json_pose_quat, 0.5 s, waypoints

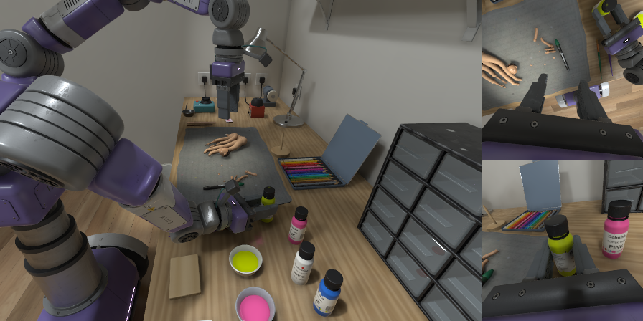R 629 -122 57, 93 34 -17, 34 -94 0, 34. L 540 28 262, 1 0 -100, -49 -87 0, 50. Camera 471 -567 464, 16 85 -51, 99 -16 4
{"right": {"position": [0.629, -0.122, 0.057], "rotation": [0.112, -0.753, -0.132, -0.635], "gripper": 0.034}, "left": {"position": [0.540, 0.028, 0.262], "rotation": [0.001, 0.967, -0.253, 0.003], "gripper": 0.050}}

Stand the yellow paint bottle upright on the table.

{"right": {"position": [0.630, -0.123, 0.049], "rotation": [0.112, -0.753, -0.133, -0.634], "gripper": 0.001}, "left": {"position": [0.540, 0.027, 0.262], "rotation": [0.002, 0.968, -0.252, 0.002]}}
